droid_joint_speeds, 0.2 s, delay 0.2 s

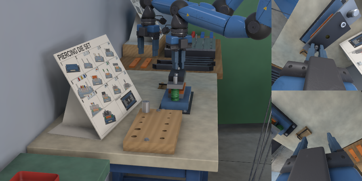R joints 3 28 75 0 -103 -54, 600 -241 157, 0 0 -100, 78 -62 0, 70. L joints -34 21 83 0 -103 150, 476 -55 138, 0 -1 -100, 90 43 0, 18. Torso joints 835. Base. Camera 579 1573 513, 4 -96 -28, -100 -4 -1

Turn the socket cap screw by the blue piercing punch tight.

[0.00, 0.00, 0.00, 0.00, 0.00, 0.00, 0.26, 0.00, 0.00, 0.00, 0.00, 0.00, 0.00, 1.00, 0.000, 0.000, 0.000, 0.00]
